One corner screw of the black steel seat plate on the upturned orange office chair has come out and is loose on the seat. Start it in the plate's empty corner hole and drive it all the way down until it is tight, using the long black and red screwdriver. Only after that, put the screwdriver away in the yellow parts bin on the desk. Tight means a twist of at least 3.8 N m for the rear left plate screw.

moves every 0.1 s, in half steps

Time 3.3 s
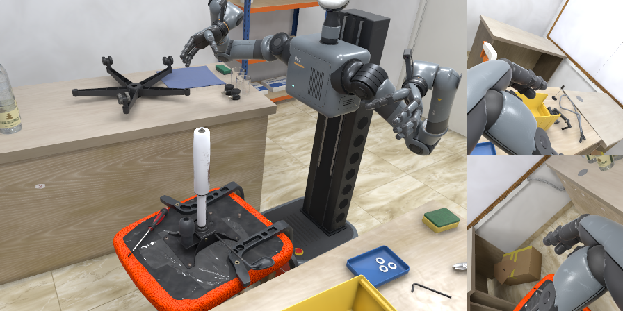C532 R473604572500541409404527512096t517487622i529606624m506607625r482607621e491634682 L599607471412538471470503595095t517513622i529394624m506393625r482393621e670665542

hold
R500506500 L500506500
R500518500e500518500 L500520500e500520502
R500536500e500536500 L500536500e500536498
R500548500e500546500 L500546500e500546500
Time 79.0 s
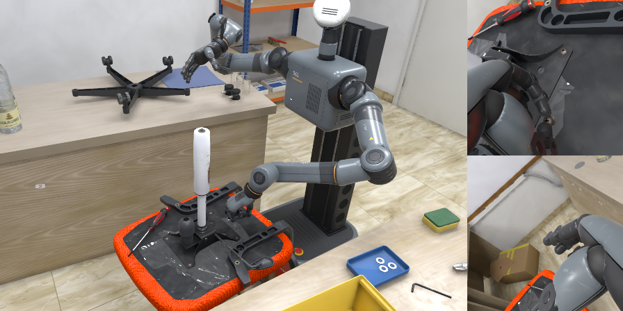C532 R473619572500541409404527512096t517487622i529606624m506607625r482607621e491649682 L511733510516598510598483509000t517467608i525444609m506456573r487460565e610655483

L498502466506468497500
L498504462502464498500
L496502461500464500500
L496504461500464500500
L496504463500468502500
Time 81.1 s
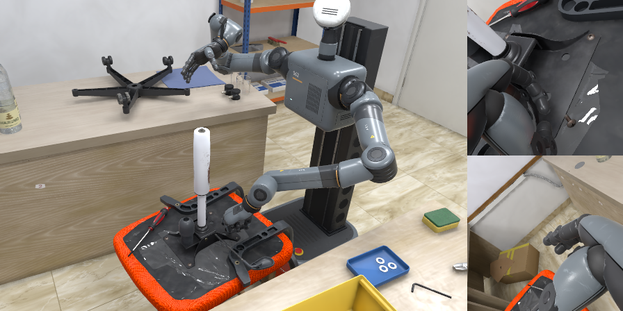C532 R473619572500541409404527512096t517487622i529606623m506607625r482607621e491649682 L509735498514598512599486498001t517466607i525441609m506456575r487460567e610652483

L499504510497558512500i500498500
L499504510499558510500i500498500
L499504510499558510500
L499506510499558510500t500501500
L499504510497558510500
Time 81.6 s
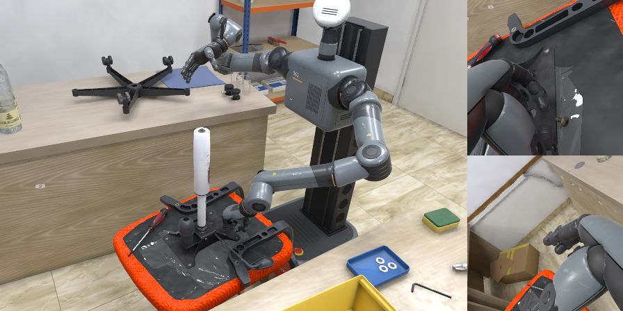C532 R473619572500541409404527512096t517487622i529606624m506607625r482607621e491649682 L509736500508600504588495452004t517469607i525438609m506456575r487460567e606652483

L499504512497558510500t500502500i500499500
L499506510499558510500
L499506508499544508500
L500502504500522504500
hold
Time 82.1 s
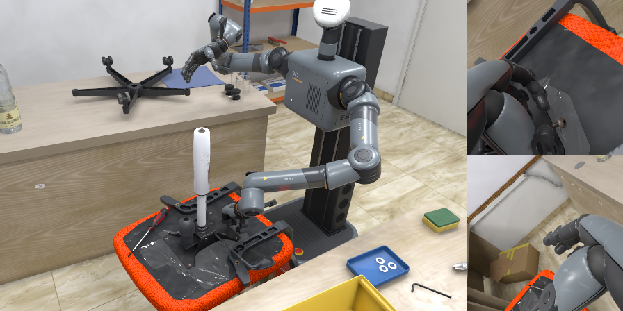C532 R472619572500541409404527512096t517487622i529606624m506607625r482607621e491649682 L508738502500600500557500418007t517470607i525437609m506456575r487460567e601655484

hold
hold
L502510500500504500500t500498500i500501500
L504520500500508500500t501496499i500503499m500500498r500500498
L502524500t500498500i500501500m500500499r500500499
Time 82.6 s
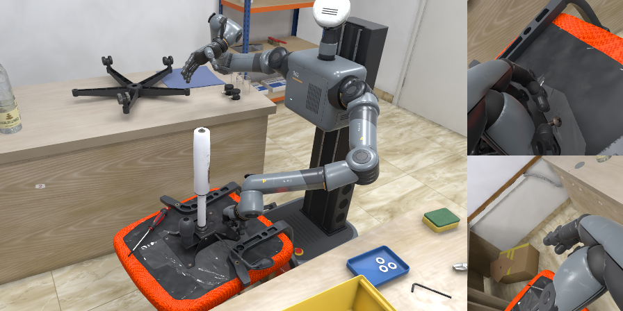C532 R473619572500541409404527512096t517487622i529606624m506607625r482607621e491649682 L509740502500600500554500416005t517469607i525438609m506456575r487460566e600657485

L500520500t501496499i500504499m500500498r500500498
L500514500t500501500i500501500m500500501r500500501e494500501
L502510500t501497499i500504499m500500499r500500499
L500504498t499502501i500498501m500500502r500500502
Li500498501r500500501
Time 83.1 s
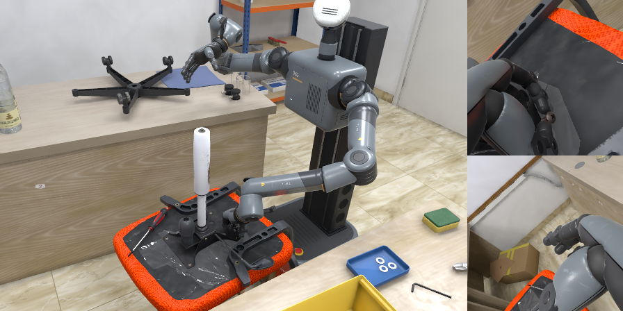C532 R473619572500541409404527512096t517487622i529606624m506607625r482607621e491649682 L509743502500600500553500415001t518466606i525441608m506456574r487460566e599658485

hold
hold
Lt500499501i500503500
Lt500496501i500505500
hold
Li500505500
